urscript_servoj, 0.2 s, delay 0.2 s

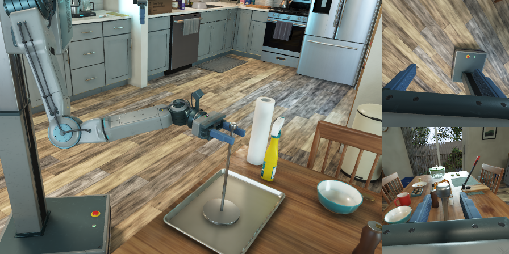R joints 15 26 89 -48 -50 69, 681 -583 297, 67 -74 -5, -74 -67 0, 53. L joints -17 144 122 132 -49 24, 452 377 470, 0 0 -100, 0 -100 0, 110. Torso joints 852. Camera 379 -1378 728, 18 88 -44, 98 -17 6
servoj([0.2582, 0.4493, 1.5587, -0.8455, -0.8701, 1.2092]) # right
rq_move(132) # right
servoj([-0.2906, 2.5198, 2.1274, 2.3102, -0.8569, 0.4193]) # left
rq_move(0) # left
set_torso([0.852])

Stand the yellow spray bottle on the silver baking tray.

servoj([0.1862, 0.4186, 1.7041, -0.8449, -0.9443, 1.1616]) # right
rq_move(94) # right
